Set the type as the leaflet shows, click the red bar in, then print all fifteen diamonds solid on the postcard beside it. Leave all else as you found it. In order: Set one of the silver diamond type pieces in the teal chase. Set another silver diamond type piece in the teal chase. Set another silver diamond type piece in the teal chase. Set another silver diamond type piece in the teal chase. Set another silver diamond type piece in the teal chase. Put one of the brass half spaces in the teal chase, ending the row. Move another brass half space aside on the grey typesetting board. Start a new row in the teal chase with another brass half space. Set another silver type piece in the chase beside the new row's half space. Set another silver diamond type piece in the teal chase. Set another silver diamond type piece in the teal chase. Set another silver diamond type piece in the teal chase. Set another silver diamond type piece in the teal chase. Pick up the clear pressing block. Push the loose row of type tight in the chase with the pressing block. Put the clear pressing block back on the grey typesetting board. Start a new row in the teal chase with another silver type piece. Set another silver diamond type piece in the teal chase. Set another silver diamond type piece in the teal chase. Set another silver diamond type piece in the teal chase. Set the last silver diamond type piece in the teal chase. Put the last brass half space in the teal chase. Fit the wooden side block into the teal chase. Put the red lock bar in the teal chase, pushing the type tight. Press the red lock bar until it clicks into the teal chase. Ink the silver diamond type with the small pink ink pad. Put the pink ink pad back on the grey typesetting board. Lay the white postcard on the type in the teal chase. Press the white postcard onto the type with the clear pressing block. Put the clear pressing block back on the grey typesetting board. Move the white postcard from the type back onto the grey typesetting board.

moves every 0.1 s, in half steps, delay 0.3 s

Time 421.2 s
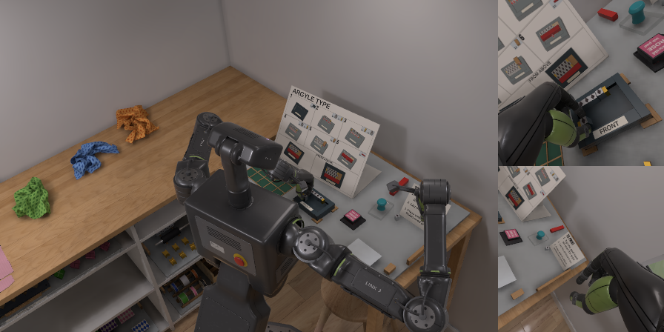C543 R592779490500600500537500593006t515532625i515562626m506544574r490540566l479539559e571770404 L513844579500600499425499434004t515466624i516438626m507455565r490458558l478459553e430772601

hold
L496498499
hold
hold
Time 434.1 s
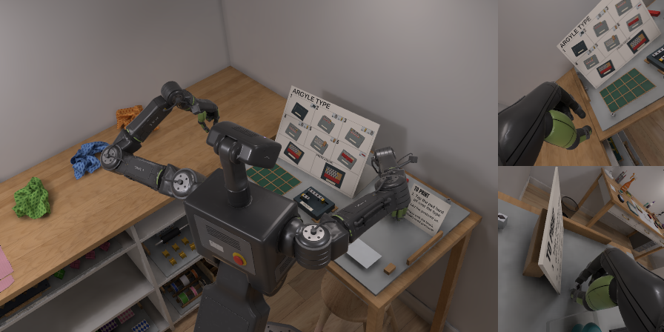C543 R592848550500600499526499403001t515535625i516559627m506543574r490540566l479539559e574773506 L431779610500600500422500437006t515468624i515439625m506456574r490459566l478461560e356770564

Rm500500497r500500497l501501498
R499498496m500500497l500500498
Rt501509498m500500497r500500497l500500498
R502494498
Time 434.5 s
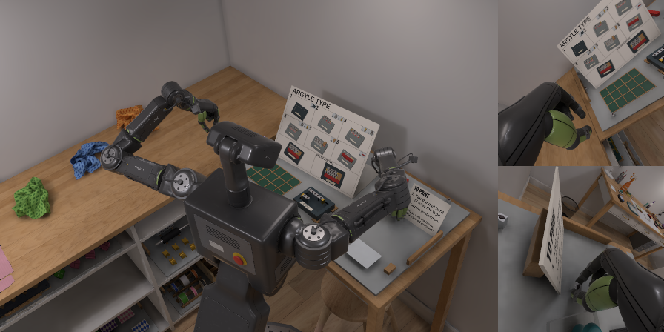C543 R592849550500600499525499403000t515536624i516559626m506544571r491540563l479539557e573773506 L431779610500600500422500437006t515468624i515439625m506456574r490459566l478461560e356770564

R502476498m500500497r499501498l500501498
R498456498502496500500
R486444501502478500500
R469444506500460500500t502509497m500501498r500501499l500501499
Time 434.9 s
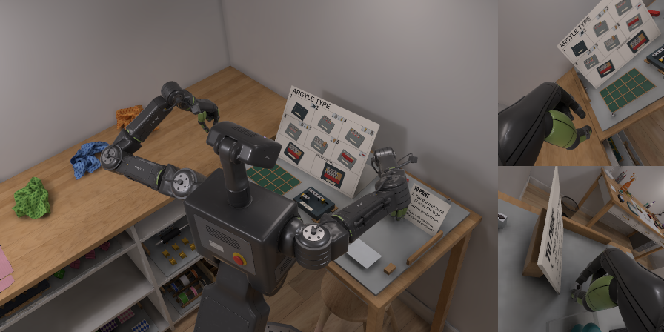C543 R592848549500600499526499403000t515536625i516558626m506544568r491540560l479539554e574773506 L431779610500600500422500437006t515468624i515439625m506456574r490459566l478461560e356770564

R448448514500448500500
R432456518500442500500
R419462523500438500500r500501499e484452515
R413468524500438500500e474446525
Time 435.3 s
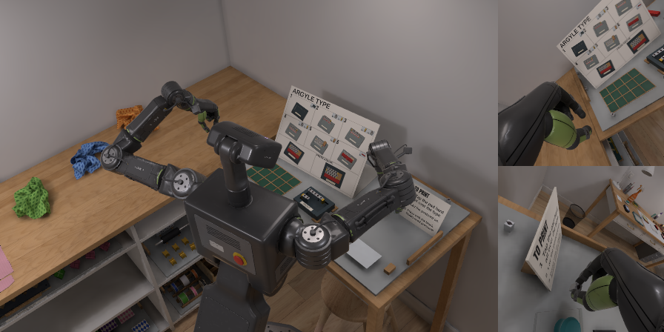C543 R588837551500600500545500410001t515536625i516558626m506545565r490541558l478541553e576763503 L431779610500600500422500437006t515468624i515439625m506456574r490459566l478461560e356770564

R409474523498440500500e472458525
R405478523498440500500e470472528
R405484525500440500500e469476528
R403486526500440502500e465480531
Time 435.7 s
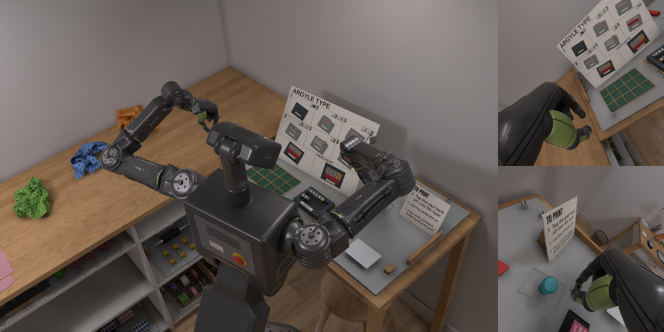C543 R572830555500600500576500435001t515536625i516558626m506545564r490542558l478541552e573755505 L431779610500600500422500437006t515468624i515439625m506456574r490459566l478461560e356770564

R403492524500440502500
R403496524500440500500e469502530
R405502525500440500500e469508530
R407506525500440502500
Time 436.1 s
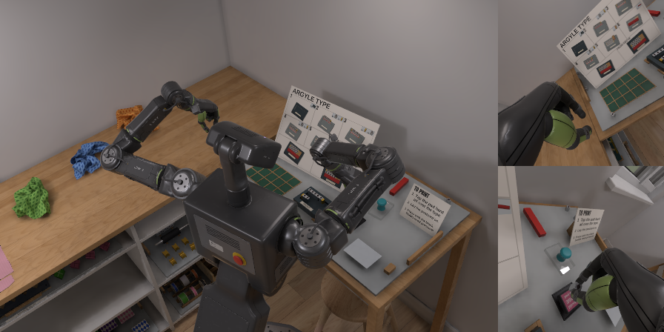C543 R549827562500600499598499480001t515536625i516558626m506545564r490542557l478541552e565748513 L431779610500600500422500437006t515468624i515439625m506456574r490459566l478461560e356770564

R415512522502440502500
R424518518502444500500
R441524513502450500500 L501496496
R457526510500458500500
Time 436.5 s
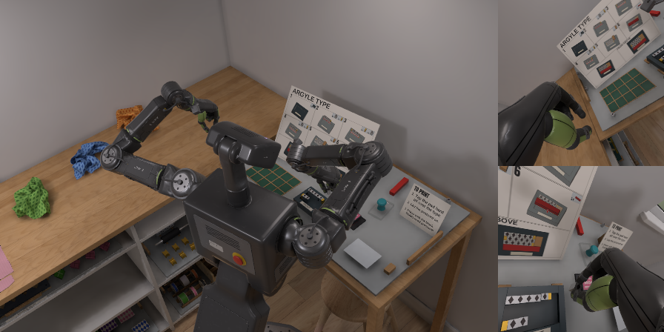C543 R529828568501600499597500525001t515536625i516558626m506545564r490542557l478541552e558750519 L431779610500600500422500437006t515468624i515439625m506456574r490459566l478461560e356770564

R474528505500468500500
R486526501502478502500
R496516499502488502500
hold
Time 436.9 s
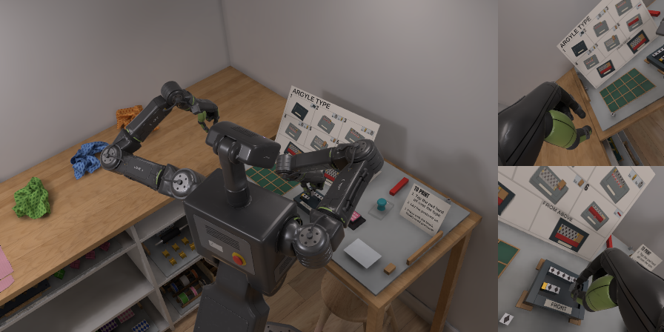C543 R517833571502600499582499557001t515536625i516558626m506545564r490542557l478541552e554752522 L431779610500600500422500437006t515468624i515439625m506456574r490459566l478461560e356770564

hold
hold
hold
hold
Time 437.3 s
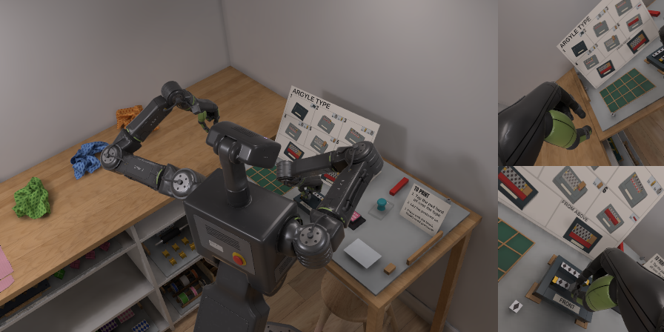C543 R516837571501600500577499563001t515536625i516558626m506545564r490542557l478541552e555753522 L431779610500600500422500437006t515468624i515439625m506456574r490459566l478461560e356770564

R504498497
R506498497
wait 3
R505510495500504500500
R511522492500506500500
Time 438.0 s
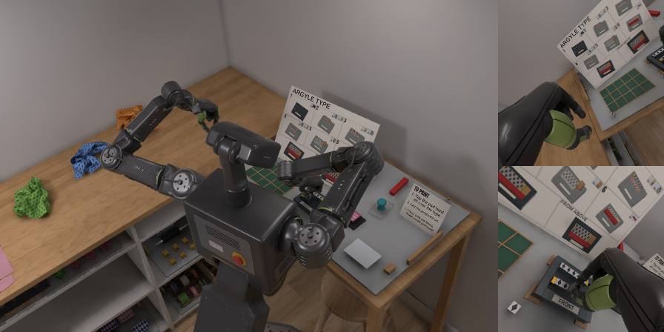C543 R517837571501600500577499563001t515536625i516558626m506545564r490542557l478541552e555753522 L431779610500600500422500437006t515468624i515439625m506456574r490459566l478461560e356770564

R509528494
R504528497500502500500e503534504
R500520498e501538504
R500510498e506528499
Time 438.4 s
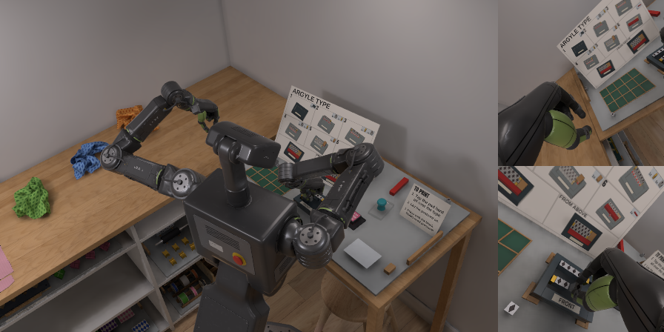C543 R518841571501600500579499561001t515536625i516558626m506545564r490542557l478541552e556756522 L431779610500600500422500437006t515468624i515439625m506456574r490459566l478461560e356770564

R498504500
R496502501
hold
Rt500507498i501494498
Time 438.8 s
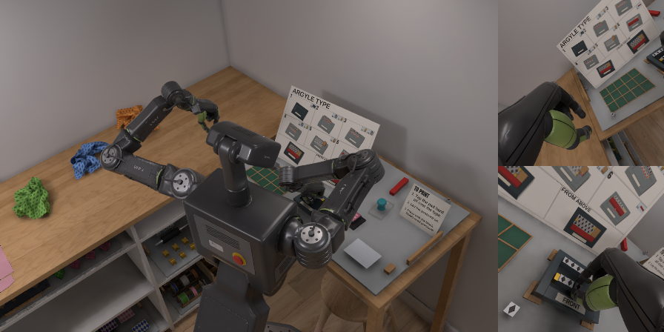C543 R518844571501600499579500561001t515536625i516558626m506545564r490542557l478541552e557762522 L431779610500600500422500437006t515468624i515439625m506456574r490459566l478461560e356770564

Rt500502499i500498499
Rt500499500i500501500
Rt500496500i499503500
hold
Ri500502500
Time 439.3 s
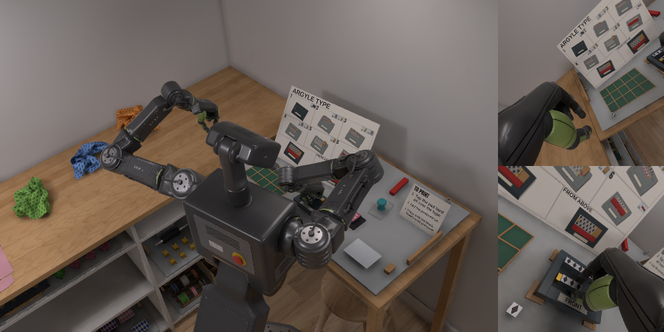C543 R517844571501600500579500561002t515536624i516560626m506545564r490542557l478541552e556762522 L431779610500600500422500437006t515468624i515439625m506456574r490459566l478461560e356770564

Rt500496501
hold
Rt500496501
Rt500495501
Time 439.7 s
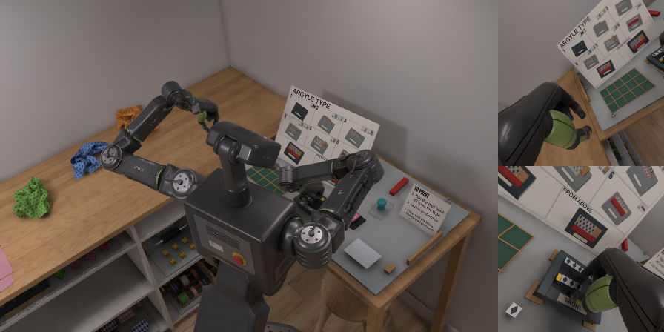C543 R517844571501600500579499561004t515534624i515562626m506545564r490542557l478541552e556762522 L431779610500600500422500437006t515468624i515439625m506456574r490459566l478461560e356770564

hold
Rt500494501
hold
R499496496t500493501 L503498495t500504500i500496500
R499476496t500493501 L518504487498502498500
R501452494t500493501 L536514477
R510426488502496500500t500500499i500499500m500500502r500499502l500500502 L553532470497504496500
R522408478500490500500t500503500m500497504r500497503 L567552463495504497500
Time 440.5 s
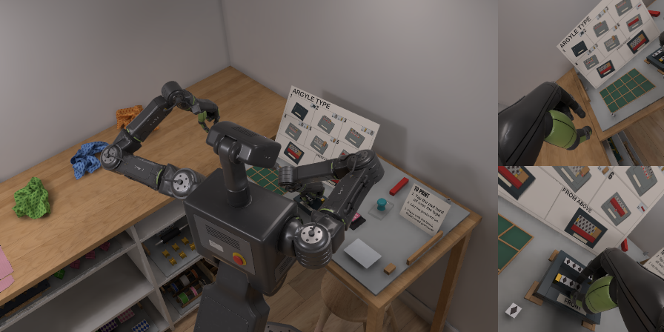C543 R517844571501600499579500561007t515532625i515563626m506545564r490542557l478541552e556762522 L432779610500600500422500437008t515470624i515437625m506456574r490459566l478461560e356770564

R536398463500488500500t500504500m500498505r500499506l501498504 L572568460493504495500
R546398451500488500500m500500503l500499503 L574576458493504495500
R554402441500486500500m500500502l500500503 L574582458495504495500
R560408436498486500500m500500502r500500502l500500502 L572586458495504495500
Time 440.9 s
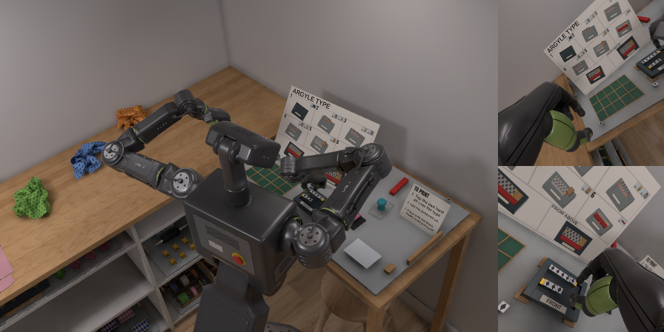C543 R521825567501600500576499565007t515530625i516562626m507543568r490540561l478541555e563748514 L446790603502600496420499440011t515472624i515435625m506456574r490459566l478461560e358768567

R563414432498488500500m500500502r500500502 L572586460495504495500
R566418427500488500500m500500502 L572588460495504495500
R570422424500488500500m500500502r500500501l500500501 L570586461493504495500e556484553
R571426422498488500500m500500502 L570586461493504495500e568486561
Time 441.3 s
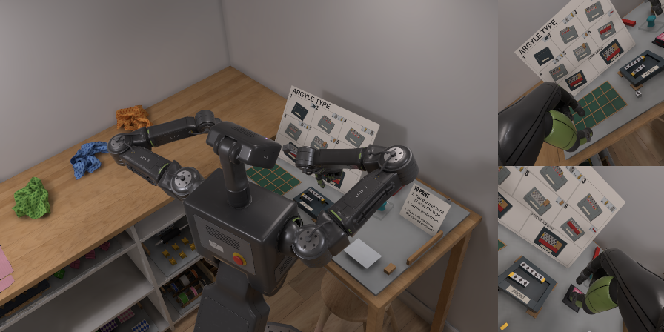C543 R533805554501600500569499572006t515531625i516562626m507543571r490540565l478540558e576737492 L462809594505599491418499442011t515472624i515435625m506456574r490459566l478461560e364765574

R571430420498488500500m500500502l500499501 L569582465495504495500e578498561
R573434420498488498500m500501502 L567578463495504495500e579512557
R574436417498488498500l501499501 L561566467495504495500e576522547
R576440415498486500500 L554554472497504494500e572524536
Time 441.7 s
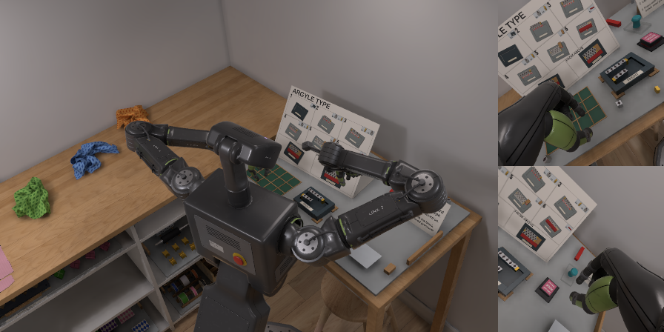C543 R548789538500600500562499578006t515531625i516562626m507543573r490540566l478540559e585736461 L477828586508599486416499445011t515472624i515435625m506456574r490459566l478461560e378763587

R576444413498486500500 L545538478497502496500
R577450411498488500500 L533524482
R579458410498488500500 L519512491500500498500
R579464410500486500500
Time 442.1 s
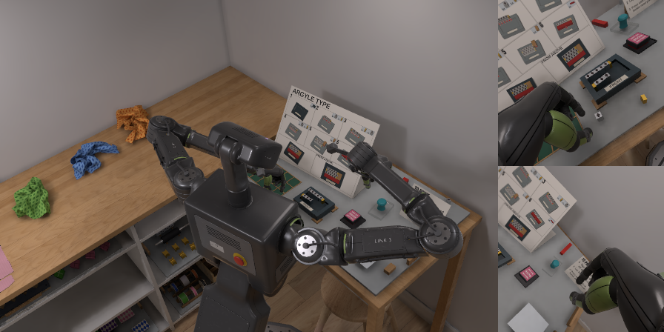C543 R564777520500600500554499584006t515531625i516562626m507544574r490540566l479539560e585746433 L489840579510598482415499448011t515472624i515435625m506456574r490459566l478461560e393767595

R577478411500484498500
R574494413498484498500
R562518428498486500500
R547536447498488500500
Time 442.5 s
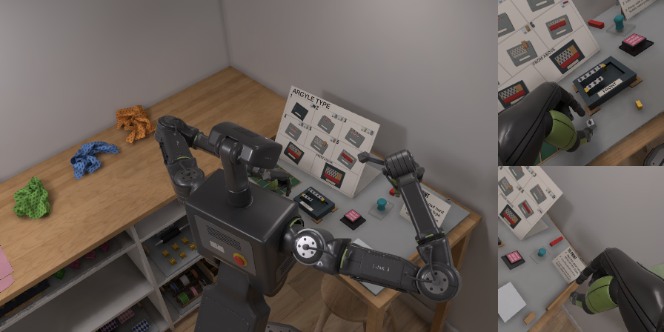C543 R579770504500600501547499588006t515531625i516562626m507544574r490540566l479539560e581757419 L492842578511598482415500448011t515472624i515435625m506456574r490459566l478461560e396769596

R525544469498492498500
R510540486e485532486
R499524496500498498500e493518493
R498506500e498504498
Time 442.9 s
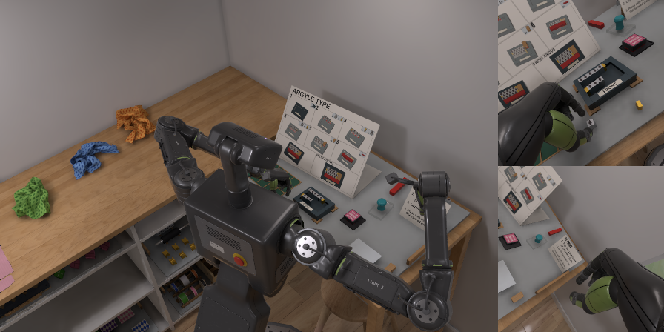C543 R592775490499600500538500593006t515531625i516562626m507544574r490540566l479539560e574769408 L492842578511598482415500448011t515472624i515435625m506456574r490459566l478461560e396769596

hold
hold
hold
hold
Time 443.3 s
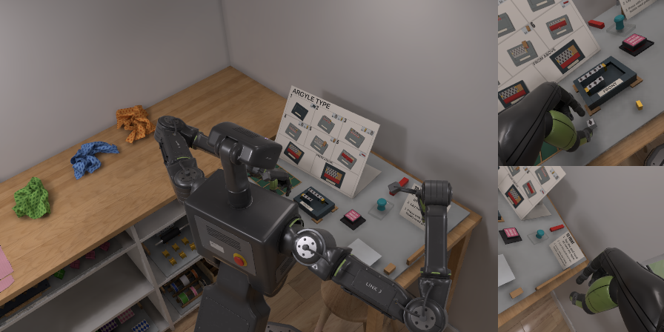C543 R593779489500600500536500593006t515531625i516562626m507544574r490540566l479539560e572773406 L492842578511598482415500448011t515472624i515435625m506456574r490459566l478461560e396769596

R494498501
hold
R494496501
hold
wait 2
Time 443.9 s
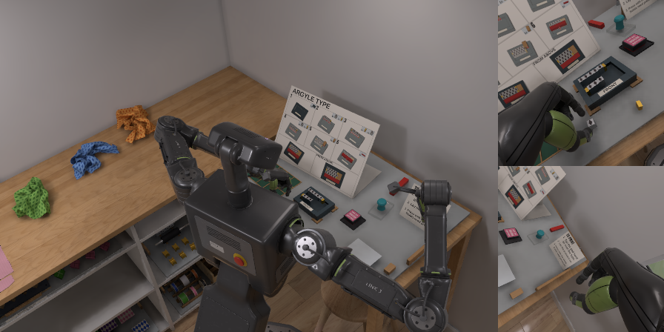C543 R592779490500600500536500593006t515531625i516562626m507544574r490540566l479539560e572772406 L492842578511598482415500448011t515472624i515435625m506456574r490459566l478461560e396769596

L504506497
L509516494
L507522495
L500522498
L498518500
